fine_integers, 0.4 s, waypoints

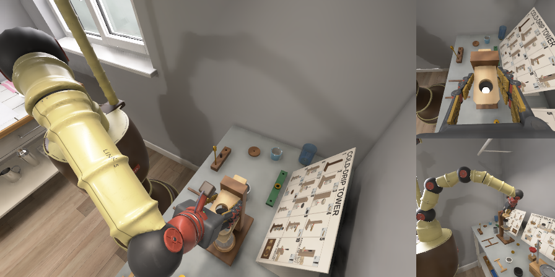R 702 -59 300, 4 70 -71, 100 -5 1, 59. Base. Camera 827 -278 838, -39 56 -74, 87 49 -8
70227,-5913,30043,-18188,-17275,-7517,5872,0,0,0

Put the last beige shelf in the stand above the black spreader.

70271,-5886,30065,-18198,-17254,-7566,7089,-13,4,0
